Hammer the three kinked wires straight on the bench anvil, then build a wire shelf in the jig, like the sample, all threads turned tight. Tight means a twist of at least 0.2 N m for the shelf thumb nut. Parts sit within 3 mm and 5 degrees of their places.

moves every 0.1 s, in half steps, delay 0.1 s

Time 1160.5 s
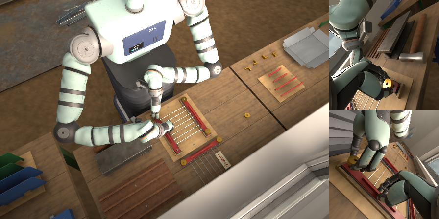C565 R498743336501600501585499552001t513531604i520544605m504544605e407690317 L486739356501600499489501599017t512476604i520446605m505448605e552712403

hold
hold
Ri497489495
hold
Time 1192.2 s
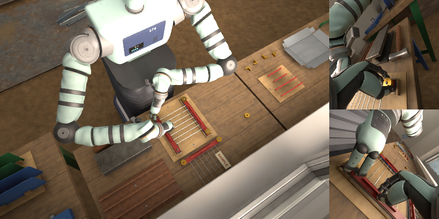C565 R498743336501600501585499552001t512531604i519544605m504545604e407690317 L485742356500600500527500596015t516474604i521445605m503449604e564698397

L499496501500536500500e523464493
L499496501500542500500t495472487m502512494
L499496501500540500500
L497496503499526501500
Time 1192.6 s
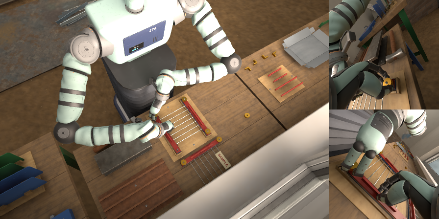C565 R498743336501600501585499552001t512531604i519544605m504544604e407690317 L486743356500600500549500587014t518474604i521445605m503449604e569691396

hold
Lt490472487m501509495
hold
Lt489472487
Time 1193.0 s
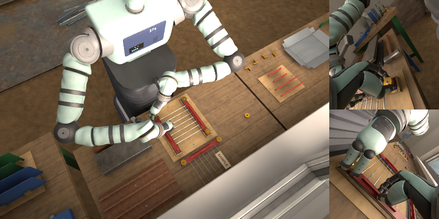C565 R498743336501600501585499552001t513531604i519544605m504544604e407690317 L486743356500600499554501584014t519474604i521445605m504450604e570690396

hold
Lt488472486
hold
hold
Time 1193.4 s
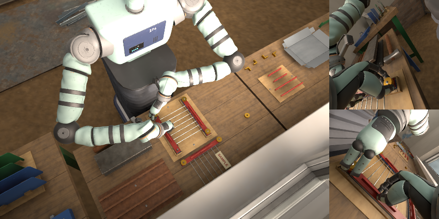C565 R498743336501600501585499552001t513531604i519544605m504544604e407690317 L486743356500600499554501584014t519474604i521445605m504450604e570690396

Lt487472486
hold
hold
Lt496484495i498511497m501506497
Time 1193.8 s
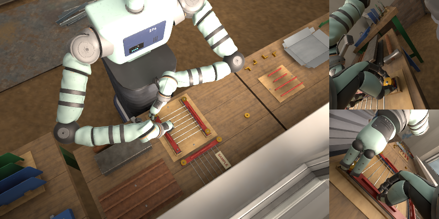C565 R498743336501600501585499552001t512531604i519544605m504544604e407690317 L486743356500600499554501584015t517474604i521445605m504449604e570690396

Lt501498500i500501500m500501500
Lt502500500i500499500m500499500
Lt501501500i500498500
Lt500501500i500498500m500498500
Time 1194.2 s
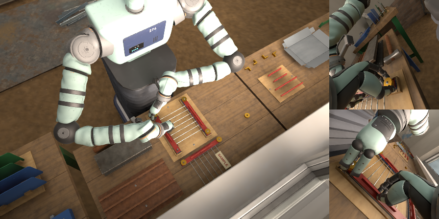C565 R498743336501600501585499552001t513531604i519544605m504545604e407690317 L486742356500600499555501584017t518476604i522444606m503449605e570690396

Lt500502500i500498500m500497500
Lt498508499i499493499m501489500
Rt500519491m500494497 Lt496509500m501485500
Lt496507500i499495500m502489500
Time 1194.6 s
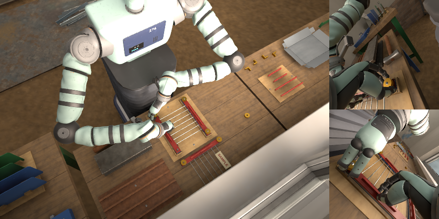C565 R498743336501600501585499552001t512531604i519544605m504545604e407690317 L485742356500600499555501583025t518479604i521440606m503444605e570690396

Lt497503500m501496500
Lt498501500m501501500
hold
L501486501
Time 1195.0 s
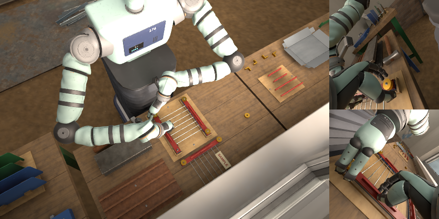C565 R498743336501600501585499552001t512531604i519544605m505545604e407690317 L485742356500600499556501583038t514486604i521435606m505435605e570690396

L501464501
L507440502501498499500
L518420502501492499500e519438485
L535424503500484500500
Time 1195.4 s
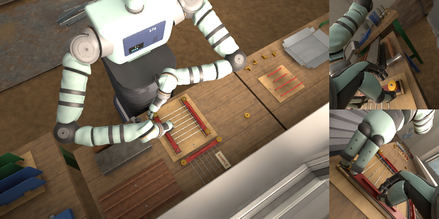C565 R498743336501600501585499552001t512531604i519544605m505545604e407690317 L486733356500600500554500584038t513486604i521435606m505435605e572681393

L559452503500472500500
L576480504500464500500
L579492504500464500500
L579496504500464500500
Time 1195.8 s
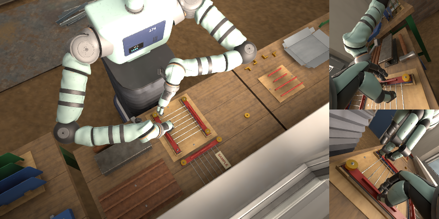C565 R498743336501600501585499552001t512531604i519544605m505545604e407690317 L498724357500600499538500593038t513486604i521435606m505435605e579676398

L581498502500462500500
L578500502500462500500
L578498502501464499500
L579498504501464499500
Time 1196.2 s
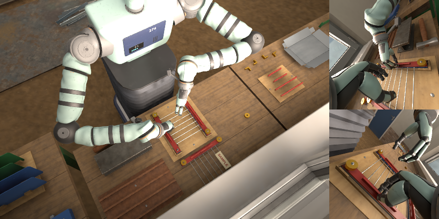C565 R498743336501600501585499552001t512531604i519544605m505545604e407690317 L518724357499600500507500600038t513486604i521435606m505435605e589674412

L579498504500462500500
L578498502499462499500
L578498502499464499500e517480536
L578498502500464500500
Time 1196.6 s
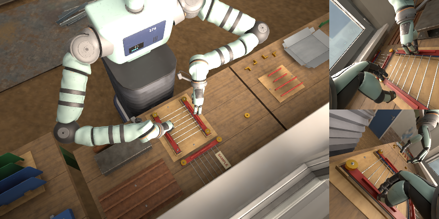C565 R498743336501600501585499552001t512531604i519544605m505545604e407690317 L535724357500600499478500598038t513486604i521435606m505435605e594670422

L578498502501464499500
L578498502501462499500
L578498502500462500500
L578498502499464499500
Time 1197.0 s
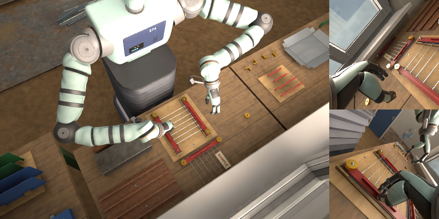C565 R498743336501600501585499552001t512531604i519544605m505545604e407690317 L551724358499600500455500589038t513486604i521435606m505435605e596667428

L578498502499464499500
L578498502500464500500
Rt501519492i498489495 L578496502501464499500
L579496504501462499500
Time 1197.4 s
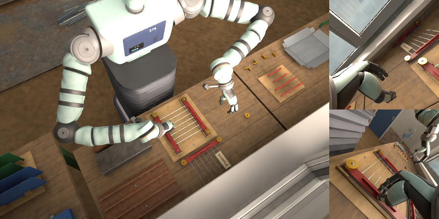C565 R498743336501600501585499552001t512531604i519544605m505545604e407690317 L571724358499600500429500570038t513486604i521435606m505435605e597664435

L578496502499462499500
L578500502499464499500e500490503
L576504504500464500500
L568516503500468500500
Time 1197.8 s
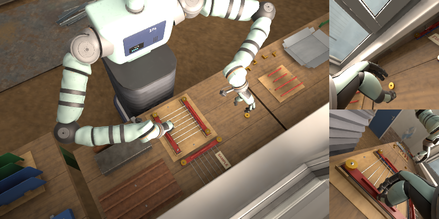C565 R498743335501600501586499552001t512531604i521543605m505544604e407690317 L586724358499600500414500550038t513486604i521435606m505435605e598662436

L551536502501476499500
L533548500500484497500
L514554501499492499500
L501552501
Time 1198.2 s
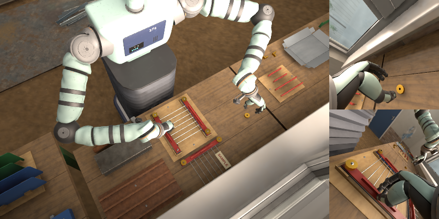C565 R498743335501600501586499552001t512531604i521543605m505544604e407690317 L599734358499600500405499532038t513486604i521435606m505435605e597667435

L499546501
L499532501
L499514501
Rt502519493i496489495
